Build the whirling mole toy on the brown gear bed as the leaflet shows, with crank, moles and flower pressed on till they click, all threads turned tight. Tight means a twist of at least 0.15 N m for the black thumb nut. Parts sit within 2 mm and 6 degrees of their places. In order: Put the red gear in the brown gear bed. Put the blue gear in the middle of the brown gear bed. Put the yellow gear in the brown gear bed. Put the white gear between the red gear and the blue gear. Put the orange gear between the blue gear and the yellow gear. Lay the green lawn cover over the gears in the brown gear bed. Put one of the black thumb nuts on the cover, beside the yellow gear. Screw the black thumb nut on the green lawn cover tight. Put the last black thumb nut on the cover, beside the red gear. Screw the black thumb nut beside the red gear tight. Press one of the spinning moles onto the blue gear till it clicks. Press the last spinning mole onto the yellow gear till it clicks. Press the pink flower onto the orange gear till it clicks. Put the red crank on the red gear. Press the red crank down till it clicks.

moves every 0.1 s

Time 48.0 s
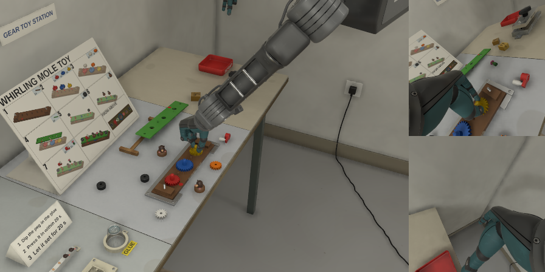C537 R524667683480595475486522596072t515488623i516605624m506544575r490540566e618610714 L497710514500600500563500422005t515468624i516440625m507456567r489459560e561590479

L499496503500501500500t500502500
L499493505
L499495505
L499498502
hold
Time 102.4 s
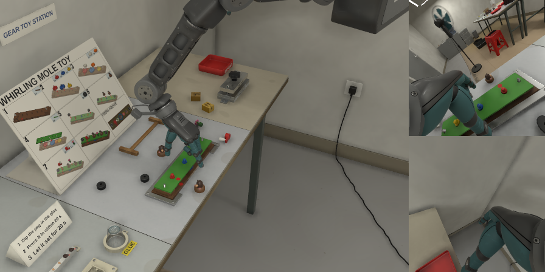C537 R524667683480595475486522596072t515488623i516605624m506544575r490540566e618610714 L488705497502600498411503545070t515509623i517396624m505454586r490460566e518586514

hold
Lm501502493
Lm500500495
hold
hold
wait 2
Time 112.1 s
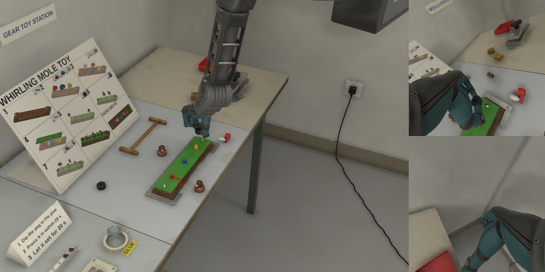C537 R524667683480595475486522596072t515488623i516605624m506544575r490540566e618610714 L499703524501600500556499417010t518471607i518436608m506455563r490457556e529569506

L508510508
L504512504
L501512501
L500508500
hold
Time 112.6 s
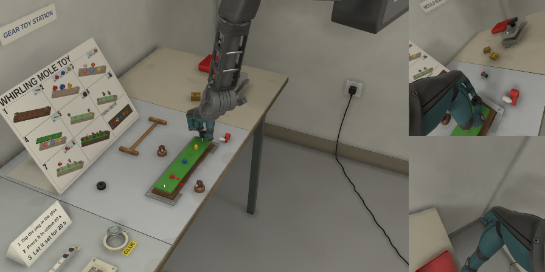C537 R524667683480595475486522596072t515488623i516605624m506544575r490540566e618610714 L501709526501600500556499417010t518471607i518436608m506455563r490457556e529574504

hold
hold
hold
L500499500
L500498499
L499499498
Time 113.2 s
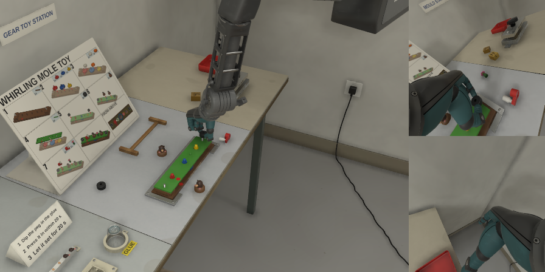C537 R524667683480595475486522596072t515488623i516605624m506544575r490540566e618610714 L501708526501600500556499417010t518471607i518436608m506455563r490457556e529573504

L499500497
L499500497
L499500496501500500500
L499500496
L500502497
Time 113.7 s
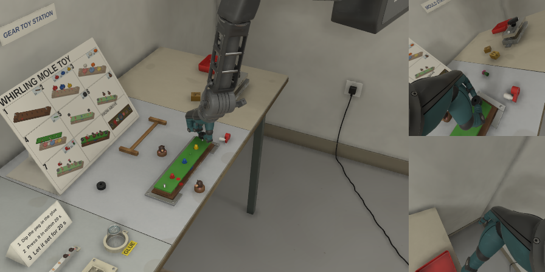C537 R524667683480595475486522596072t515488623i516605624m506544575r490540566e618610714 L500708524501600501556500417010t518471607i518436608m506455563r490457556e529574504

L500504499
L500505500
L500505501
L500504501
hold
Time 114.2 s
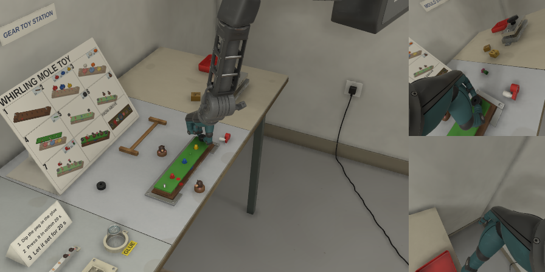C537 R524667683480595475486523596072t515488623i516605624m506544575r490540566e618610714 L500710524501600501556500417010t518471607i518436608m506455563r490457556e528576503

hold
L500501501500515501500t500497498i501506497
L500501502500531501500t500499499i500502499
L500502502500538500500t500501500i500499500
L501501502500536500500
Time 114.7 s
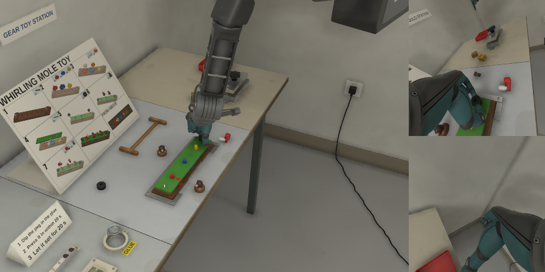C537 R524667683480595475486522596072t515488623i516605624m506544575r490540566e618610714 L500710524500600500524500403011t518472606i518436608m506455563r490457556e526577505

L501501501500523500500t499501500
hold
hold
hold
L499501501500479500500t499504501i500496500e504496497
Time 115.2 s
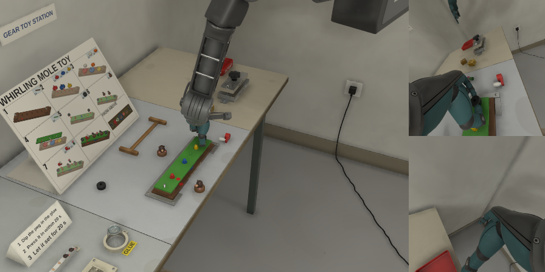C537 R524667683480595475486522596072t515488623i516605624m506544575r490540566e618610714 L501711525501600500504500400013t518473607i518435608m506455563r490457556e524579507

L499501501500459499500t498505501i499495500
L500501500500454499500t498505500i499496500
L501501499500459500500t500501500m500500501
L500501499500462500500t501498499m500501505r500502505
L500501500500464499500m500500506r500501505
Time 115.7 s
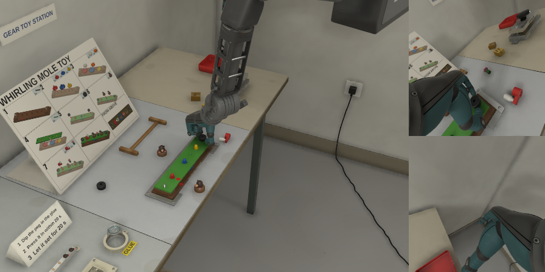C537 R524667683480595475486523596072t515488623i516605624m506544575r490540566e618610714 L500711525500600501569501428019t517477607i517431608m506455565r490458557e531576501

L501501500500466499500m500500506r500501505
L501501499499466499500i500501499m500501507r500501507
L500500499499463499500t500495498i501506497m500501504r500501504e489499511
L500500499499461499500t500499500i500502499m500501503r500501504e481499520
L500501498499470500500t500493498i501507498m500500499r500500499e484499516
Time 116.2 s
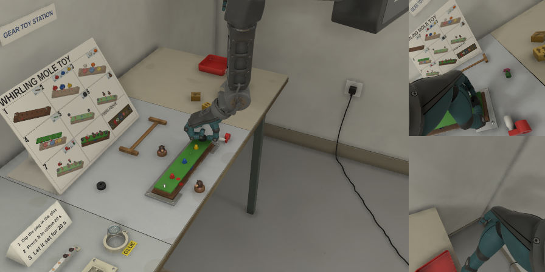C537 R524667683480595475486522596072t515488623i516605624m506544575r490540566e618610714 L501711524501600501599499485013t517473605i518434606m506457573r490460565e528575504

L500501499499485500500t500498500i500502500m500500501r500500501
Lt500501501i500498501
L500500499
Li499499502
L499500500501511500500t500496499i500504499
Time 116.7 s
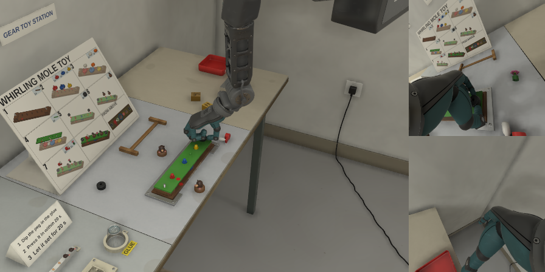C537 R524667683480595475486522596072t515488623i516605624m506544575r490540566e618610714 L501711524501600500600499498014t517473606i517433608m506457574r490460566e526576505

L498500501501527501500t501488495i502511495m500500497r500500497
L499499500500537501500t500499499i500502499m500499500r500501500
L499499499500540501500t501494498i501505499m500500499r500500499
L498499499500540501500t501489496i502510496m500500497r500500497e498499503
L498500499500539501500t500489496i501508496r500500497
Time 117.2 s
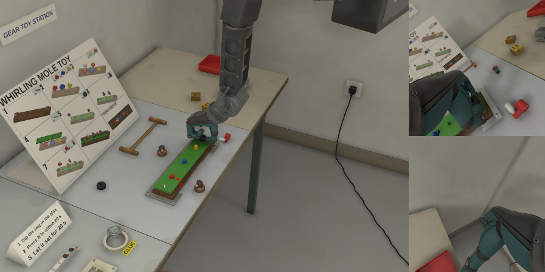C537 R525667683480595475486523596072t515488623i516605624m506544575r490540566e618610714 L501712524500600500581500441009t519471606i518437607m506457572r490460564e527575505

L498499500501539500500t499492497i501507497m500500497r500500497
L498499500501540500500t499495498i500504499m500500497r500500497e490505509
L498499501500544501500t498497499i500502500m500500497
L497499501500546501500t499498499
L497500501501518500500t499499499i500501499m500500501r500500501
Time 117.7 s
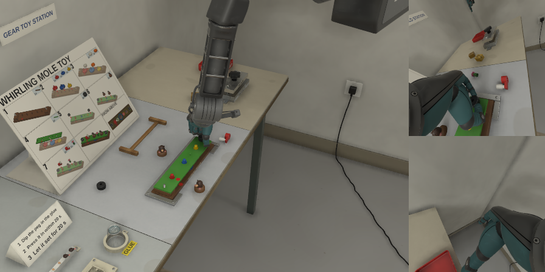C537 R525667683480595475486522596072t515488623i516605624m506544575r490540566e618610714 L501711524500600500518500402009t519470606i518437608m506457567r490460560e522578509

L497500501500479499500t500501499i500500499m500500502
L498500501500459499500t499503500i500498500e511494489
L498500501500457499500t499505501i500496500
L499499501500459499500
L501500501500461499500t500502500
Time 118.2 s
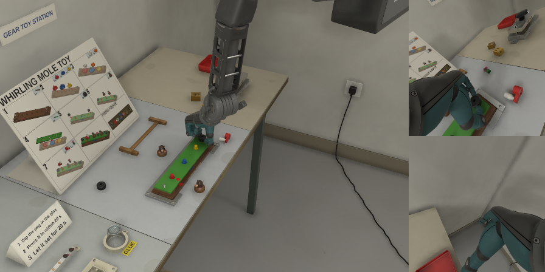C537 R524667683480595475486523596072t515488623i516605624m506544575r490540566e618610714 L500711524501600501568500427016t518475607i518433607m506457569r490460561e527576505

L502501501500462499500t500501499
L501500500499462499500t499498499m500500506r500500505
L500500499499461499500e491499510
L500500498499462500500t500496500i500503500e483500519
L501501498499487500500t500495499i500505499m500499500
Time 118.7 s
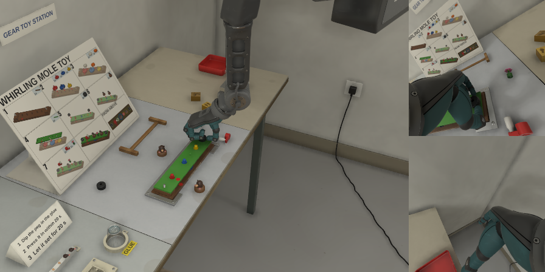C537 R524667683480595475486522596072t515488623i516605624m506544575r490540566e618610714 L500711524501600501599499487014t517474606i518433607m506457574r490460565e525575507

L500500500500519501500t500499500i500502500m500499500e497499505
L499499499500538501500t500493498i501506498m500500499r500500499
L499499499500542501500t501487495i502511495m500500497r500500497e499499502
L498500499500543500500t501485493i503513493
L498500499500544500500t500487495i502512495m500500497r500500497e494504506
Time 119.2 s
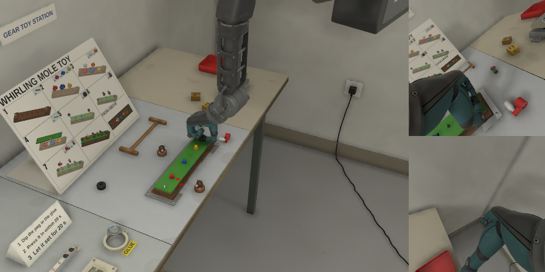C537 R525667683480595475486522596072t515488623i516605624m506544575r490540566e618610714 L501711525500600501577500436008t519470606i518437607m506456571r490460563e524575509

L498500499500545501500t499491497i501509497m500500497r500500497
L498500500501547501500t498494498i500506498m500500497e488508513
L497499500501549500500t498497499i500503499m500500497r500500497
L496499500500525500500t499498499i500501499m500500499r500500499
L496500500499486500500t500499500i501500500m500500502r500500502
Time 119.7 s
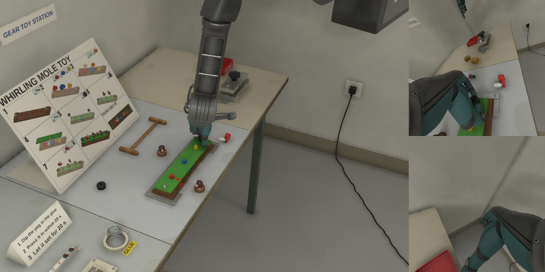C537 R524667683480595475486522596072t515488623i516605624m506544575r490540566e618610714 L501711524501600501515501401008t520470606i518437607m506456567r490460559e519578514

L497500501500460499500t499502500i500499499r500500502e511492487
L497500501500454499500t499504500i500497500
L497500500499456499500t499504501
L500500500500458499500
L501500501500459499500t500499499i500501500
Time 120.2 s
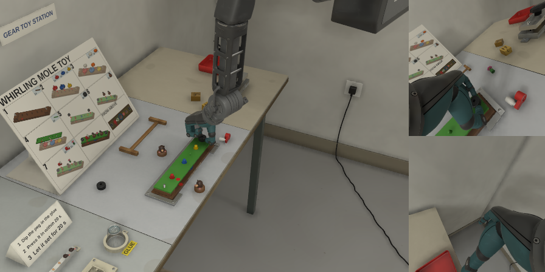C537 R524667683480595475486523596072t515488623i516605624m506544575r490540566e618610714 L500711524501600501578500438015t519475607i518434607m506456570r490460561e525575507

L501500500499459499500i500501500
L500500499499459499500e495500506
L501500498499466499500t498499500i499500501m500500505r500500505e489501514
L501501499500496500500t498495499i500503499m500500504r500500504
L499500500500526501500t499490497i501508497m500501500r500499500
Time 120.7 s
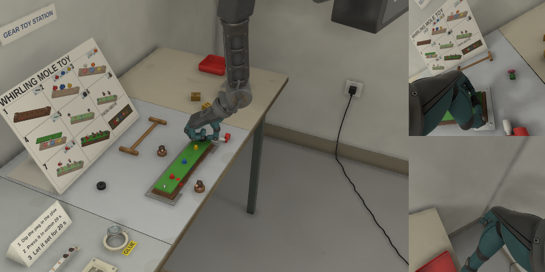C537 R524667683480595475486522596072t515488623i516605624m506544575r490540566e618610714 L500712525501600501599499485012t518472606i517435607m506456573r490460565e523575510

L499499499500540501500t501487495i502512495m500500497r500500497e500499501
L499499499500543501500t500490496i501508497m500500497r500500497e496501505
L498499499500545501500t500493498i501505498m500500497r500500497
L497499499500546501500t499496499i500503499m500500497e493506507
L497500499501547501500t498497499i500502499m500500497r500500497
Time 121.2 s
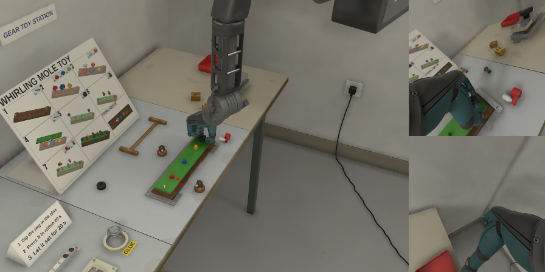C537 R525667683480595475486522596072t515488623i516605624m506544575r490540566e618610714 L501712525500600500561500420008t519470606i518437607m506457569r490459560e521576511

L497499500501550500500t498498499i500501500m500500497r500499497e487509516
L497500500500542500500t498499499i500501500r500499499
L497500501500506500500t499500500i500501500m500500501r500500501
L497499501500470499500t500501500i500499500r500501502e508494490
L498500500500455499500t500503500i500497500
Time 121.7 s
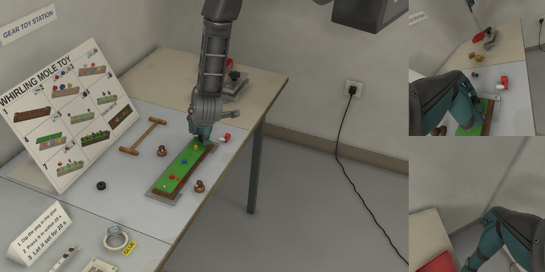C537 R525667683480595475486523596072t515488623i516605624m506544575r490540566e618610714 L501711524501600501533500406009t520471607i518436608m506457567r490459559e519577514

L498500500499453499500t499505501i499496500e511493487
L499500501500455499500
L500500501500457499500t500502499
L501500500499458499500t500499499i500501500
L501500499499458499500t499498499i500501500m500500503r500500503
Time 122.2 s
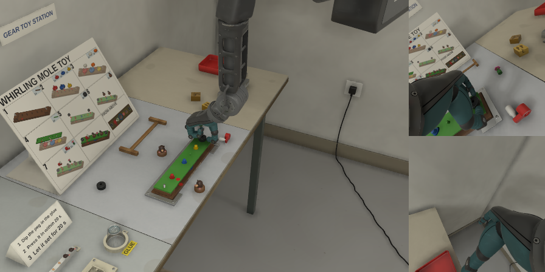C537 R524667683480595475486522596072t515488623i516605624m506544575r490540566e618610714 L500711525501600501591499459016t519475606i517432608m506456568r490460560e524575509

L500500498499461500500t498496500i500502500m500500507r500500506e491501512
L500501498499489500500t499494498i501505498m500500505r500500505
L499500500500522501500t499498500i500501500m500500503r500500503e496499506
L499499499500540501500t500495498i501506498m500500499r500500499
L499499498500545501500t501490496i502510496m500500497r500500497e497501504
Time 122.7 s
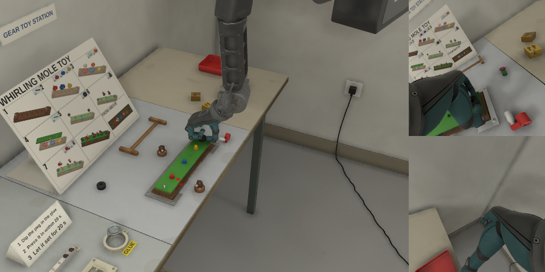C537 R525667683480595475486522596072t515488623i516605624m506544575r490540566e618610714 L501711525500600501591500460010t518471606i518436607m506457573r490460565e522575512

L499500499500547501500t500487494i502512494
L499500499500548500500t500491496i502509496m500500497r500500497e492506509
L498500499500549500500t499493498i501507498m500500497r500500497
L498500500500551500500t499496499i501505499m500500497e487510516
L498500500500540500500t499497499i500503499m500500499
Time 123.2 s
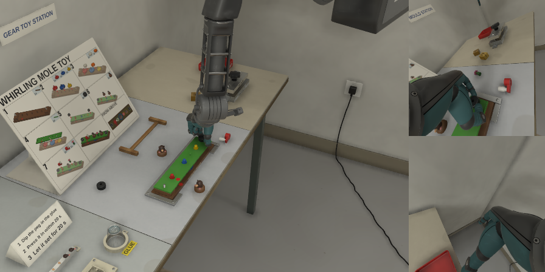C537 R525667683480595475486522596072t515488623i516605624m506544575r490540566e618610714 L501711525500600500528500404009t520471606i518437607m506457568r490460560e517578517

L498500500500502500500t499499499i500501499m500500501r500500501
L497500500500467499500t499501499i500498499m500500502r500500502e509494488
L498500500500452499500t499504500i500496500
L498499500500451499500t499504501e511492487
L499499500500453499500t500503500e513494485
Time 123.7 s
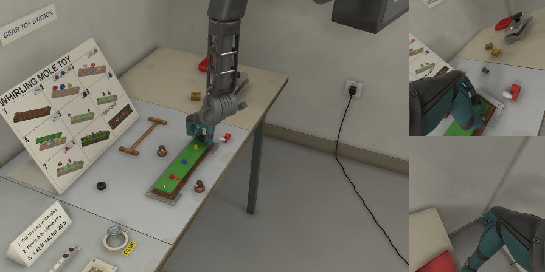C537 R524667683480595475486523596072t515488623i516605624m506544575r490540566e618610714 L500711525501600501566500425014t519474607i518434607m506457570r490460562e521576513

L501500500499455499500t500500499i499500500
L502501501499456499500i500501500
L501501499499457499500t500498499i500501500e495500506
L501501498499470499500t498499500m500500504r500500504e490501513
L501500499499503500500t499492498i501507497m500500503r500500502
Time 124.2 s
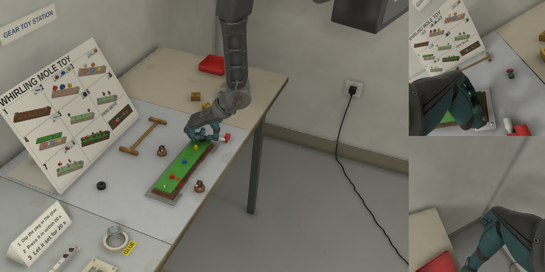C537 R524667683480595475486522596072t515488623i516605624m506544575r490540566e618610714 L500711524501600501599499488013t518473605i518434607m506457571r490460563e521575512

L499500500500531501500t499498500i500502500m500500504r500500503e498500503
L499499499501543501500t500491498i501508497m500500499r500500499e499501501
L499499499501546501500t501488496i502510496m500500497r500500497e496502505
L499500499500547501500t500490496i502509496
L498500499500548501500t499491497i501508497m500500497r500500497e491508510
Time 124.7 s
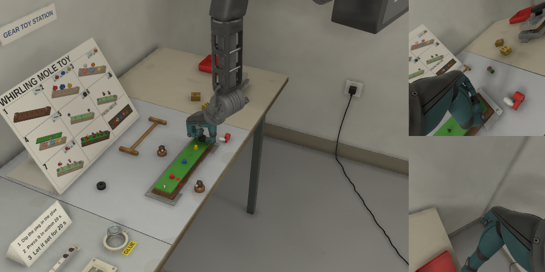C537 R525667683480595475486522596072t515488623i516605624m506544575r490540566e618610714 L501711525500600500568500427009t519470606i518436607m506457571r490460562e520576514

L498500500500550501500t498495498i500505498m500500497r500500497
L498500500500552500500t498497499i500504499m500500497e486512518
L497500500500539500500t498498499i500503499m500500497r500499497
L497500500500519500500t498499499i500502499
Li500502499m500499499r500499500
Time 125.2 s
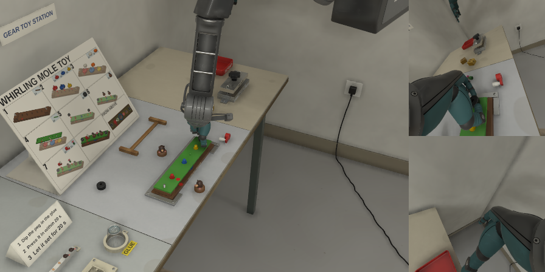C537 R524667683480595475486522596072t515488623i516605624m506544575r490540566e618610714 L501711524501600500504500400009t519470606i518436607m507457566r490459558e515579521

Lt498500500i500502500m500499501r500500502
Li500501500m500500502r500500503
L497500501500487500500t499500500m500500501r500500501
L497500501500467499500t500500499i500500499m500501499r500500498e509493487
L498500501500453499500t500502500i500497500
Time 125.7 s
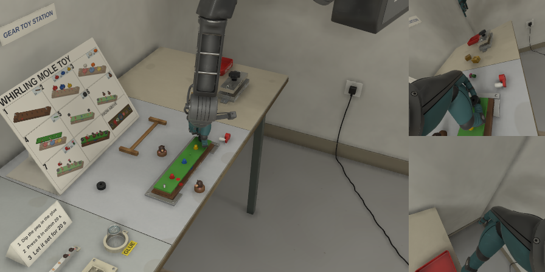C537 R524667683480595475486523596072t515488623i516605624m506544575r490540566e618610714 L500711524501600500524500403010t519471606i518436608m507456567r490459560e517578518

L499500501500449499500t500504500i500496500m500500499e512491485
L501500501500451499500t500503500
L501500500499454500500e512495485
L500500500499456500500t500499500i500501500
L501500499500457499500m500500502r500500502
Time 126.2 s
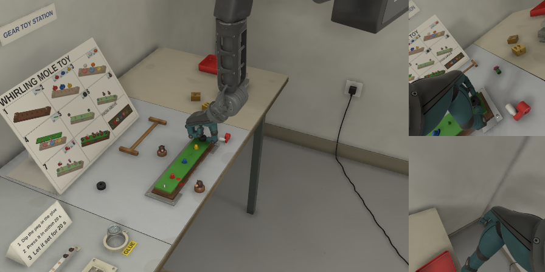C537 R524667683480595475486523596072t515488623i516605624m506544575r490540566e618610714 L500711524500600501590500456016t519475606i518432608m507456566r490459558e522575511

L501500499500458499500t499498500i500502500m500500508r500501508e495501507
L501500499499482499500t499496499i500504499r500501507
L500500499499516500500t499499500i500501500r500501505e497500505
L498500499500538501500t500495498i501505498m500500501r500500501
L499500498500545501500t501489496i502511495m500500497r500499498e497502504
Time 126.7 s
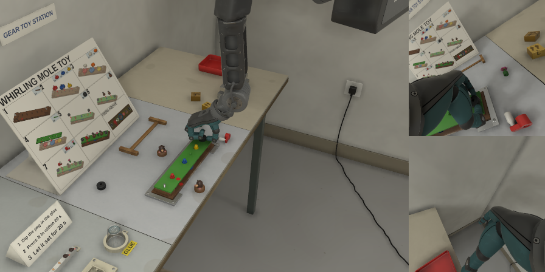C537 R524667683480595475486522596072t515488623i516605624m506544575r490540566e618610714 L500711525501600501593500463011t518472606i518435607m507457574r490460565e521575512

L499500499500546501500t501485494i503513493r500500497
L499500500501548501500t500488495i502511495m500500497r500500497e492506509
L499500500501550501500t499490497i501509497m500500497r500500497
L498500501500551500500t499494498i500506498m500500497r500500497e487509516
L498499501500545500500t499496499i500504499m500500498r500500498
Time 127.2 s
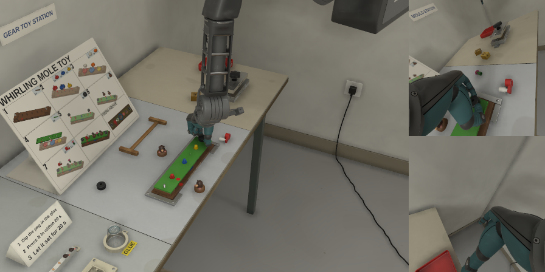C537 R525667683480595475486522596072t515488623i516605624m506544575r490540566e618610714 L501711525500600501531501405009t519471606i518437607m507456569r490460561e517578517

L498500500500510500500t500499499i501501499m500500501r500500501
L498500500500472499500t500501499i501499499m500500502r500500502e507495491
L498500500500453499500t499503501i500497500
L499500500499450499500t499504500i500497500e512491486
L500500500499453499500
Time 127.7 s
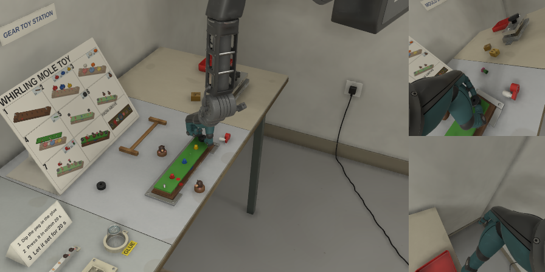C537 R524667683480595475486523596072t515488623i516605624m506544575r490540566e618610714 L500711524501600501564500423013t519474607i518434607m507456570r490460562e520576514

L501500500499455499500e512496485
L501500500500456499500t500498499i500501500
L501500500500457499500t500498500i499500500m500500502r500500501e498500503
L501501498499465499500t499498500m500500504r500500504e489501515
L500501499499496500500t499494498i500506498m500500502r500500503
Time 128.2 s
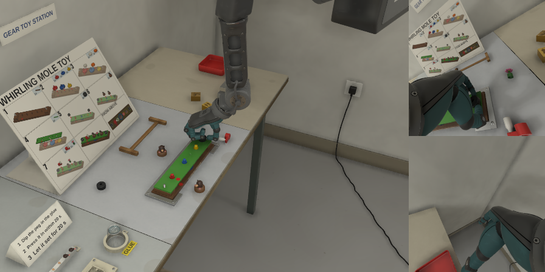C537 R524667683480595475486522596072t515488623i516605624m506544575r490540566e618610714 L501711524501600501599499488013t518473606i518433607m507457572r490460563e521575513

L499500499500527501500t499499500i499500500m500500502r500500503e498500503
L499499498500542501500t500492498i501507498m500500499r500500499e499499502
L499499498500545501500t500488496i502510496m500500497r500500497e496503505
L498500500500547501500
L498500500501548501500m500500497r500500497e491506511
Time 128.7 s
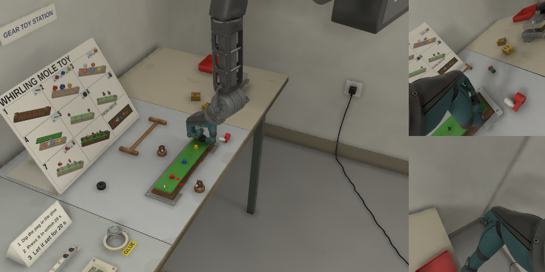C537 R524667683480595475486522596072t515488623i516605624m506544575r490540566e618610714 L501711524500600500571500429009t519470606i518436607m507457571r490460563e519576515

L498500501501550501500t500493497i501506498m500500497r500500497
L498500501500552500500t499496498i500504498m500500497e487510518
L498500501500533500500t499497499i500502499m500500499r500500499
L498500501500494499500t499499500i500501500m500500502r500500502
L498499501500463499500t499502500i500498500e510492486
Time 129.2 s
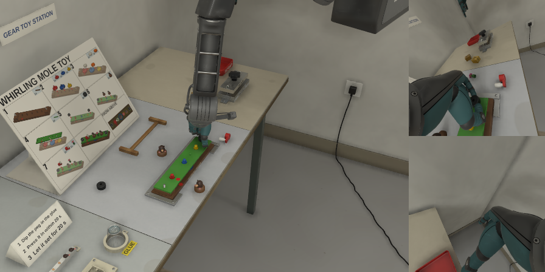C537 R524667683480595475486522596072t515488623i516605624m506544575r490540566e618610714 L501711524501600501522500403009t519471606i518436607m507457568r490460561e516579519

L499500500500451499500t499504500i500496500
L499500500499450499500e511492487
L500500500499453499500e511493487
L501500500499455499500t500499500i500501500
L501500500500456500500t500498500i500501500m500500501
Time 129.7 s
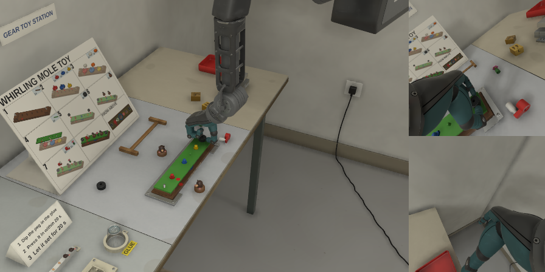C537 R524667683480595475486523596072t515488623i516605624m506544575r490540566e618610714 L500711524501600501588500453015t518475606i518432607m507456570r490460562e522575512

L501500499499456500500t499499500m500500504r500500503e497501504
L501501499499478499500t499497499i500502500
L500501499500512500500t500489496i501509496m500500501r500500501e497500504
L498500499500536501500t500495499i500504499m500500501r500500501
L499499498500545501500t501489496i502509496m500500498r500500498e497501504
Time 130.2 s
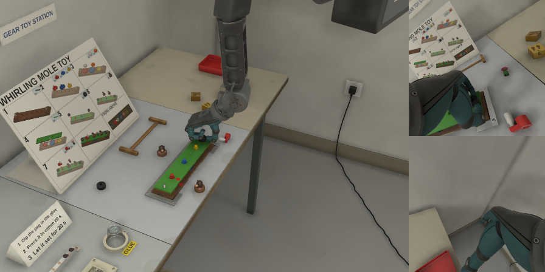C537 R525667683480595475486522596072t515488623i516605624m506544575r490540566e618610714 L501712525501600501593500464009t518470606i518436606m507457573r490460565e521575513

L499499499500546501500t500486494i502513494m500500497r500500497
L498499500500547501500t500487494i502512494e492505510
L498499500501549501500t499490496i502511496m500500497r500500497
L498500501500551500500t498494498i501507498m500500497r500500497e488509516
L498500501500547500500t499496498i501505498
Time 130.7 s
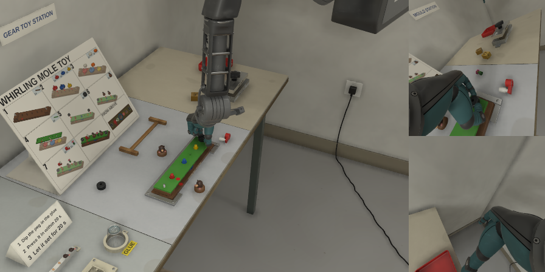C537 R525667683480595475486522596072t515488623i516605624m506544575r490540566e618610714 L501711525500600501533501406008t519470606i518436607m507456569r490460560e517578518

L498500501500515500500t499498499i500501499m500500501r500500501
L497500500500476499500t500500499i500498499e506495492
L498500500500454499500t499502500i499496500m500500502r500500502
L498499501500450499500t499503500e511491486
L499499501500452499500
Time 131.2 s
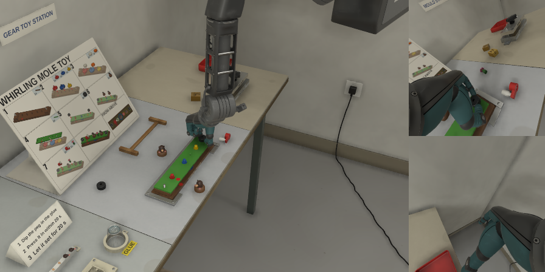C537 R524667683480595475486523596072t515488623i516605624m506544575r490540566e618610714 L500711524501600501562501421013t519473606i517433607m507457570r490460561e519576515

L500500500499454499500t500501499i500499500e511495486
L501501501499455499500t501498499i500501500
L501500501500455499500
L501500499499463499500t499500500i500500501m500500504r500500505e494501509
L500500499499495500500t499494498i501506498m500500503r500500503
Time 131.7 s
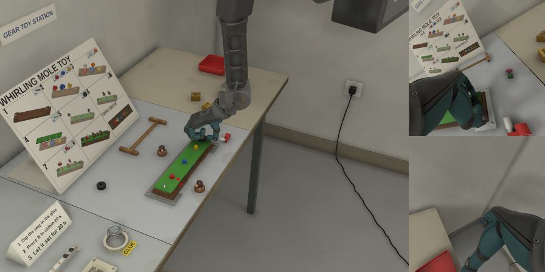C537 R525667683480595475486522596072t515488623i516605624m506544575r490540566e618610714 L500711524501600501599499488013t519472606i517433607m507457571r490460563e521575512

L499500499500527501500t500486495i503514494m500500499r500499500e498500503
L499500499500543501500t502479491i504519490r500500497e499500501
L499500499500546501500t501483493i503514493m500500497r500500497e496502505
L498500500500547501500t500487495i500511495m500500497r500500497
L498500501501548501500t500490496i498508496m500500497r500500497e492507509
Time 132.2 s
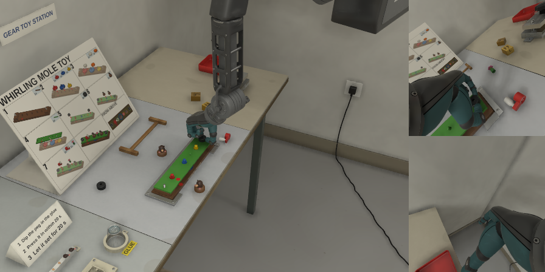C537 R524667683480595475486523596072t515488623i516605624m506544575r490540566e618610714 L501711524500600500571500429009t519470606i520436607m507457569r490459561e520576514

L497500501501550501500t500494498i499505498m500500497
L497500501500551500500t499495498i500503498m500500497r500499497e487511517
L497500502500533500500t499497499i500502499m500500499r500500499
L497500501500494500500t499500500i500501500m500500501r500500501
L497500501500463500500t499502500i500498500m500500502e510493486
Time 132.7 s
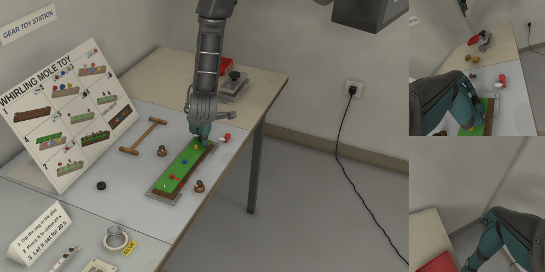C537 R524667683480595475486522596072t515488623i516605624m506544575r490540566e618610714 L501711524501600500522500402010t520471606i518436607m507457566r490459559e516578519

L499500501500451499500t499504501i500496500
L500500500500450499500e511493486
L500500500500453499500t500502499e512494485
L501501500499456499500t500499499i500501500
L501501500499457499500t499499499i499501500m500500503r500500502
